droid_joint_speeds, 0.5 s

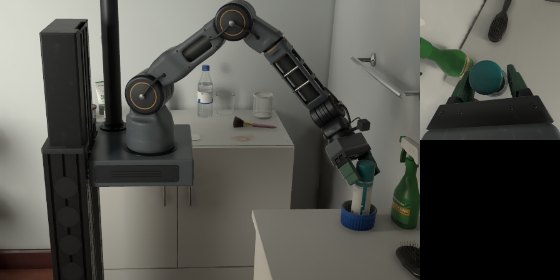R joints 17 42 96 -85 29 -65, 600 -258 139, 39 -63 -68, -85 -53 1, 63. Torso joints 541. Camera 120 -1574 728, 7 93 -35, 100 -6 2

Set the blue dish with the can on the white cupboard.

[-0.15, 0.12, 0.48, -1.39, 0.55, 1.44, 0.00, 0.000]
